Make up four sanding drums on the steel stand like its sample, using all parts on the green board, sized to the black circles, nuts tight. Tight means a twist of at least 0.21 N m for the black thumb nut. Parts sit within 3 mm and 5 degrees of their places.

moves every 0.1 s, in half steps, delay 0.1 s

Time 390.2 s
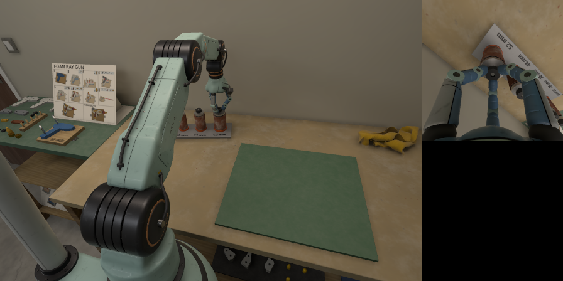C537 R496633481500600500400500502021t500482646i517509646m484510646e475548399

R500498500500606500500
R500498500502608501500
R500498500502608501500
R500498500500606500500
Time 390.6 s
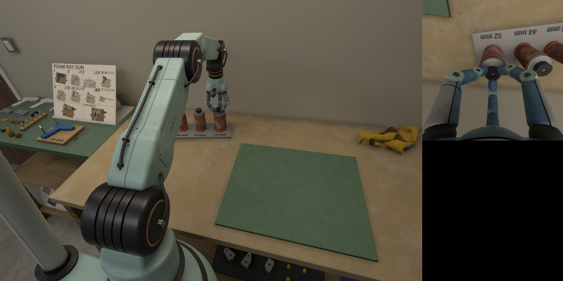C537 R496633481500600500433500574021t500482646i516509646m484509646e475548399

R500498500500608500500
R500498500502606501500
R500498500502606501500
R500498500500606500500
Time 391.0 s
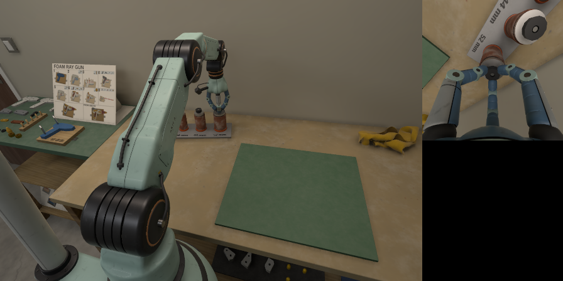C537 R496633481500600500508500600021t500482646i516509646m484509646e475548399

R499498502500608500500
R499498502502608501500
R500498500502608501500
R500498500500606500500i483489490m518487489
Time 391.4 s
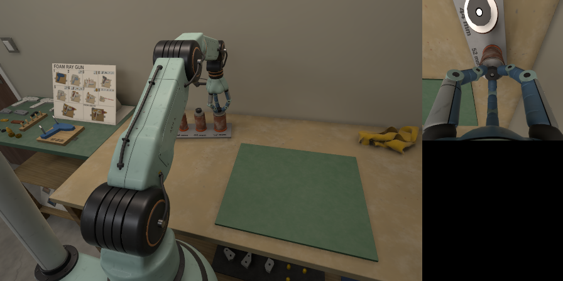C537 R496633481500600500578500563021t500481646i515509646m484509646e475548399

R499498502500606500500
R499498502500606500500
R500498500503608499500
R499498502503606499500
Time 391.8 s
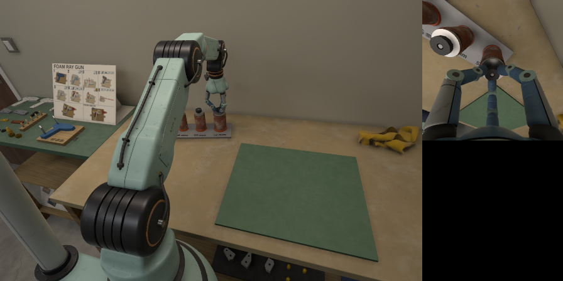C537 R496633481500600499599500487021t500481646i515509646m483509646e476549400

R499498502500606500500
R499498502500608500500
R499498502502606501500
R499498502502606501500
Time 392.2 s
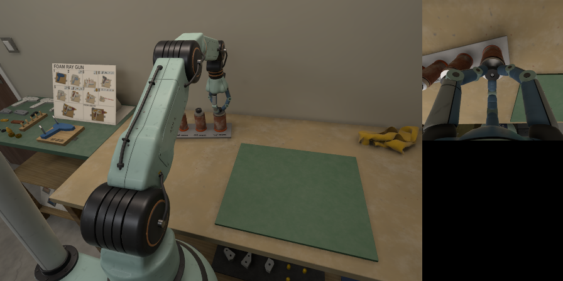C537 R496633481500600499558500419021t500482646i515510646m483509646e475549400

R501498503500600500500
R501498503501562498500
R501498503501520498500
Ri483488489m519487488
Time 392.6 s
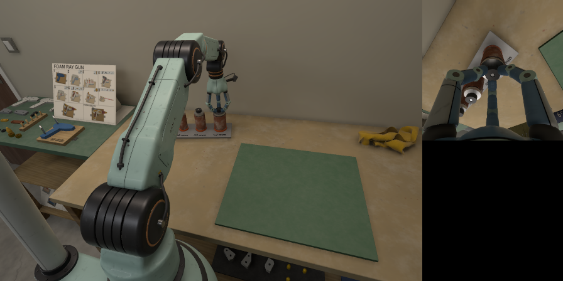C537 R496633481500600500496500400021t500482646i515510646m483509646e475549400

R502498501500500500500
Rt500512495i487490493m514490492
R501498503500496500500t500504498i495497498m505496498
R501500503500494500500t500499500i501501500m499500500
R502500501500488500500t500497500i503502500m497501500
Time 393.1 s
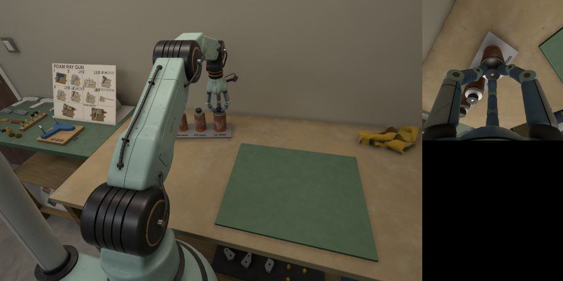C537 R496633481500600500495500400022t500481646i516510646m483509646e475549400

R500500500500478500500t500495500i504502500m496502500
R500502500500446500500t500493500i507502499m494503499
R500502500500410500500i505502500
R500500500500396500500m497502500
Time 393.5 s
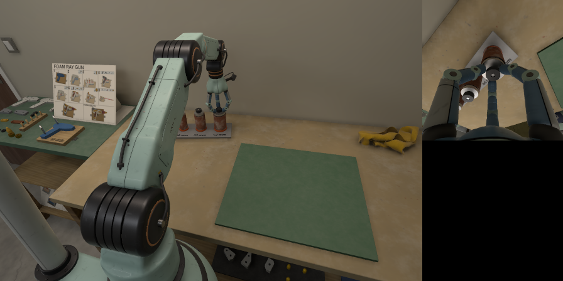C537 R496633481500600500516500401031t500476646i520512646m479511647e475549400

R500500500500394500500m499501500
R500500500500394500500
R500500500498394499500m501500500
R500500500498396499500
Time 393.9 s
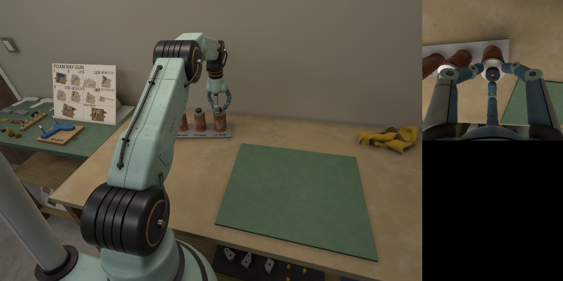C537 R496633481500600500583500444038t500473646i523514646m476513646e475549400

R500500500500394500500
R501500498500394500500
R501500498500394500500
R500500500500394500500
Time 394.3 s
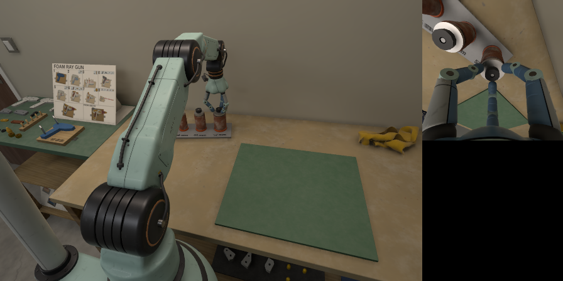C537 R496633481500600500598500520038t500473646i523514646m477513646e475548399

R500500500498394499500
R500500500498394499500
R499500502500394500500
R500500500500394500500
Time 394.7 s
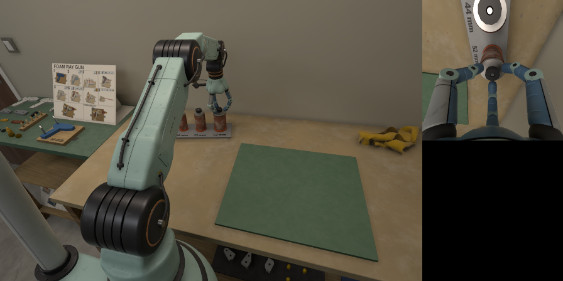C537 R496633481500600500553500585038t500473646i523514646m477513646e475548399

R500500500498396499500
R500500500498396499500
R500500500498394499500
R500498500500394500500
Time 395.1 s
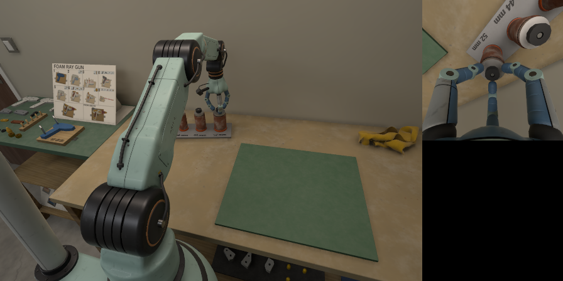C537 R496633481500600500476500597038t500473646i523514646m477513646e475548399

R500500500500396500500
R500500500498394499500
R500500500498394499500
R500500500500394500500
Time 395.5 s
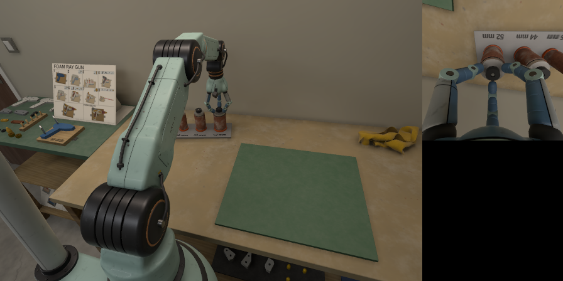C537 R496633481500600500413500550038t500473646i523514646m477513646e475548399

R500500500500394500500
R500500500498396499500
R500500500498402499500
R500500500500440500500
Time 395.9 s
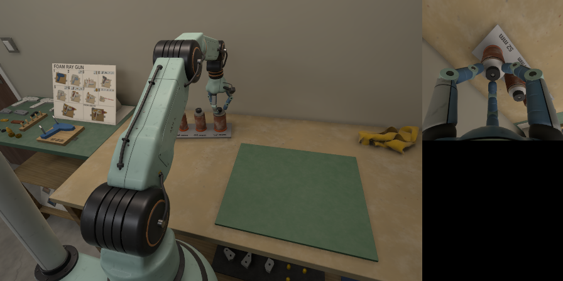C537 R496633481500600500404500472038t500473646i523514646m477513646e475549400

R500500500500478500500
hold
hold
Rt500504500i496497500m504498500
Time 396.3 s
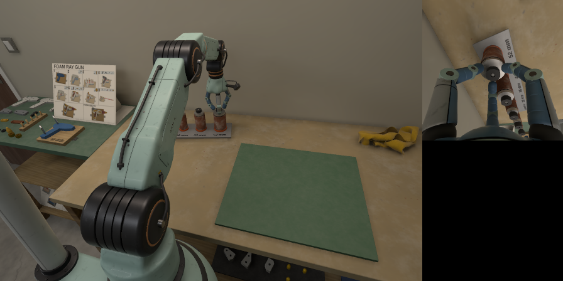C537 R496633481500600500415500447038t500473646i523514646m477513646e475549400

R500500500500502500500
Ri496497500
R500500500500504500500t500504500i496497500m504498500
Ri496498500m504498500
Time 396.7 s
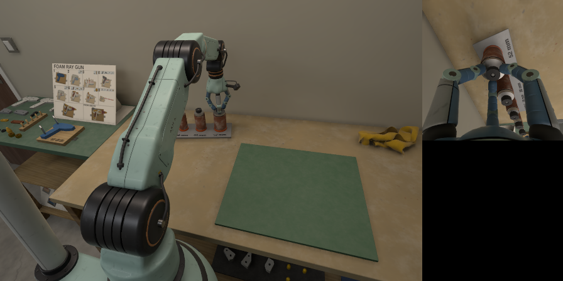C537 R496633481500600500415500448029t500477646i519511647m480511646e475549400

R500500500500504500500t500504500i496498500
R500500500500508500500t500504501i499500500m501499500
R500500500500514500500t500499500i498499499
R500500500500526500500t500507496i487493493m512493494
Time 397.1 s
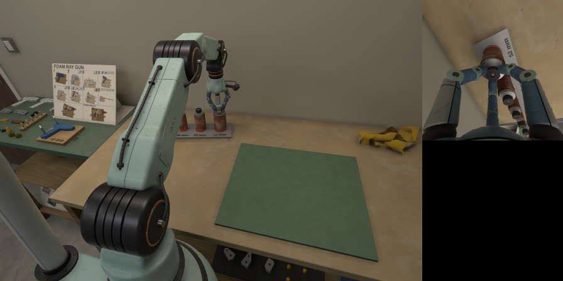C537 R496633481500600500412500453024t500480647i518510647m482510647e475549400

R500502500500540500500t500516491i477487486m522487487
R500500500502568501500t500522488i470484480m528484481
R500498500502592501500
R500498500500602500500i471486481m526485482
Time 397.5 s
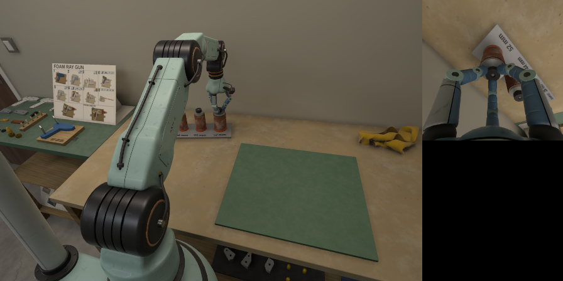C537 R496633481500600500400500492020t500482645i517508646m485509646e475549400

R500498500500606500500
R500498500500606500500
R500498500502606501500m526486482
R500498500502606501500
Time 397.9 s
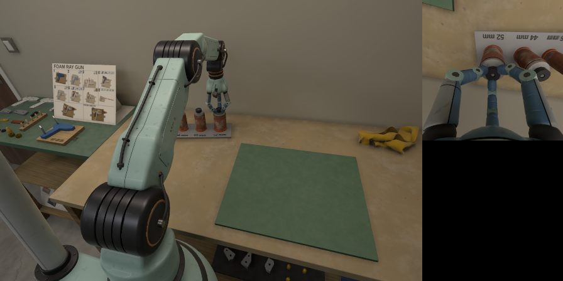C537 R496633481500600500425500566020t500482645i516508646m484508646e475549400

R500498500500606500500
R499498502500606500500
R499498502500606500500
R499498502502604501500
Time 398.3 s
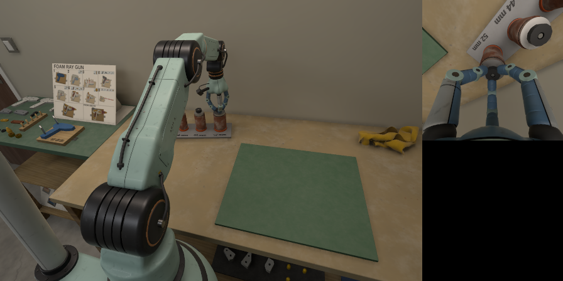C537 R496633481500600500495500600020t500482645i516508646m484507646e475549400

R499498502503606499500
R499498502501604498500m527488482
R499498502500604500500
R501498503502606501500
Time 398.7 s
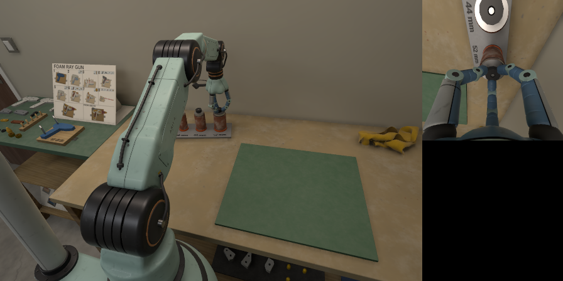C537 R496633481500600500568500573020t500482645i516508646m484508646e475548400

R501498503502604501500
R501498503502596501500
R502498501500586500500i470490482m525483482
R502496501501576498500i470494482m523480482
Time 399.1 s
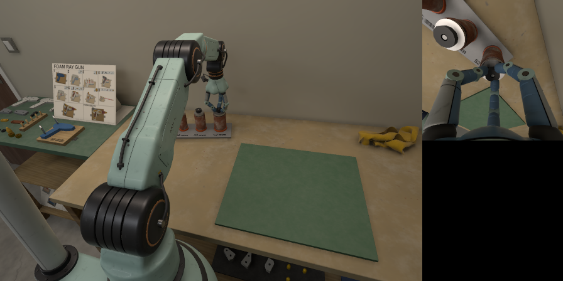C537 R496634481500600500600500507020t500483645i517502645m488514645e475549400

R502496501501568498500i469497482m521477482
R502496501500560500500
R502498501502552501500i468498482m520475481
R501496498503548499500i468499482m520474481
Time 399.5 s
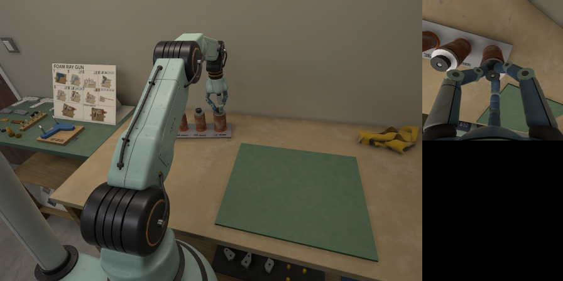C537 R496634481500600500591500459019t500483645i517502645m488514645e475549400

R501496498500544500500i467500482m519473481
R500496500500538500500
R501496498500532500500i467502482m518472481
R501496498500526500500t501519489i467503482m518471481
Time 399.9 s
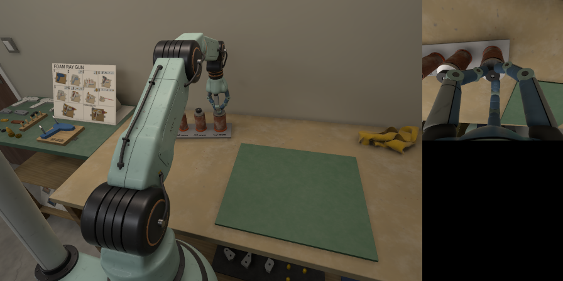C537 R496634481500600500575500434019t500483645i517502645m488514645e475549400

R501498498500518500500
R501496498501510498500t501520489i466504482m518470480
Rt501520489i466505482m518469480
Rt501520489i466506483m517468480
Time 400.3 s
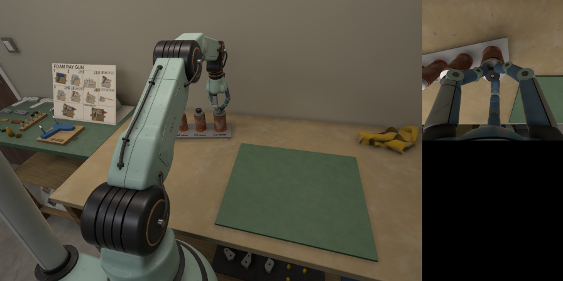C537 R496634481500600500568500427019t500483645i517502645m487514645e475549400

hold
Rt501515492i473503487m515474485
R499498497500498500500t500505498i492499497m506493497
R499496497500492500500t500499500i501500500m499500500
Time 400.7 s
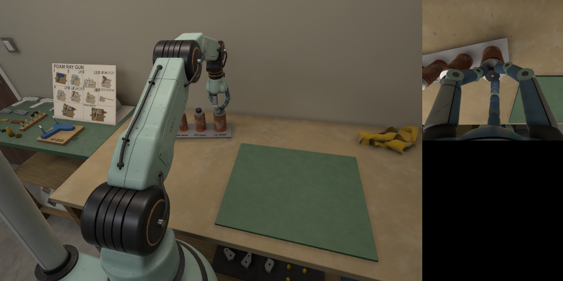C537 R496634481500600500568500427020t500483645i517502645m487514646e475549400

R500494500500488500500t500497500i503502500m497501500
R500492500500488500500t500496500i503504500m495502500
R500486500t500482500i516514500m483506500
R498476499500498500500t500474501i521518501m476509500
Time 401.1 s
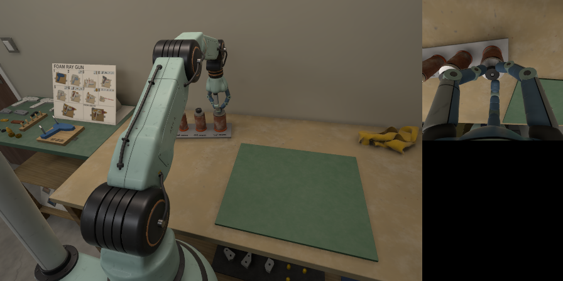C537 R496632481500600500574500433028t500478645i520504646m483516646e475548399

R495462497t500479501i518516501m480507501
R489448491i510510500m488504500
R473440479i503504500m495501500
R454436467i501502500
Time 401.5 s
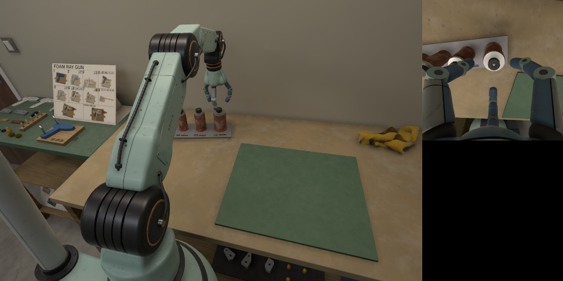C537 R494623480500600500574500433074t500455647i539521647m462523647e474544397

R441444459
R436450456
R439458458
R449468464
